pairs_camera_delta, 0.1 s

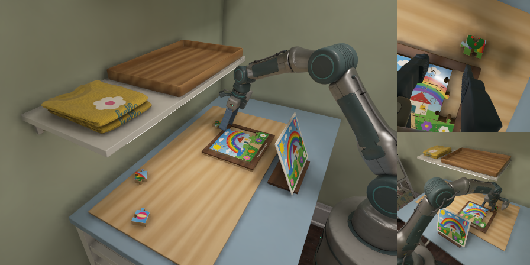R 145 -51 1262, -20 76 61, 50 -46 73, 68. Base. Camera 694, -1 -84 -54

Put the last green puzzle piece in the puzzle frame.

position x=-26 y=-25 z=+42 rotation rx=+1.5 ry=-2.3 rz=+1.6 | base forward=+0 left=+0 turn_left=+0.0
